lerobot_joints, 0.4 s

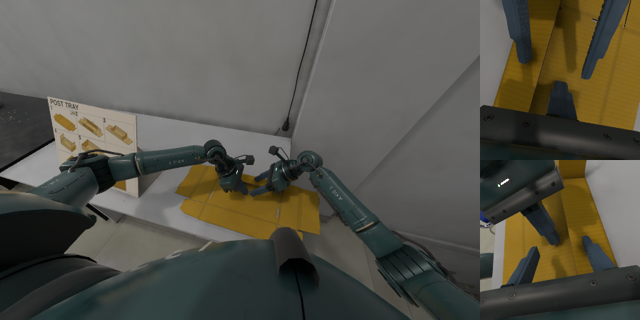R joints 38 15 -46 82 -105 74 -42, 450 47 44, -12 72 -69, 98 -5 -21, 70. L joints 53 41 -75 100 -102 62 -38, 433 85 18, 1 -47 -88, -100 -2 -1, 0. Torso joints 336. Base. Camera 105 19 535, 67 17 -72, 25 -97 0
{"right_j1.pos": 37.6, "right_j2.pos": 14.5, "right_j3.pos": -46.2, "right_j4.pos": 82.4, "right_j5.pos": -104.6, "right_j6.pos": 74.5, "right_j7.pos": -41.9, "right_grip.pos": 64, "left_j1.pos": 53.4, "left_j2.pos": 41.3, "left_j3.pos": -74.9, "left_j4.pos": 99.5, "left_j5.pos": -101.6, "left_j6.pos": 61.6, "left_j7.pos": -38.3, "left_grip.pos": 0, "t1.pos": 335.9, "forward.pos": 0.0, "left.pos": 0.0, "turn_left.pos": 0.0}

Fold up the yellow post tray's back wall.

{"right_j1.pos": 40.1, "right_j2.pos": 18.5, "right_j3.pos": -43.6, "right_j4.pos": 91.6, "right_j5.pos": -105.0, "right_j6.pos": 78.3, "right_j7.pos": -37.7, "right_grip.pos": 64, "left_j1.pos": 52.6, "left_j2.pos": 40.7, "left_j3.pos": -75.8, "left_j4.pos": 98.2, "left_j5.pos": -102.3, "left_j6.pos": 61.4, "left_j7.pos": -38.4, "left_grip.pos": 0, "t1.pos": 335.1, "forward.pos": 0.0, "left.pos": -0.2, "turn_left.pos": 0.0}
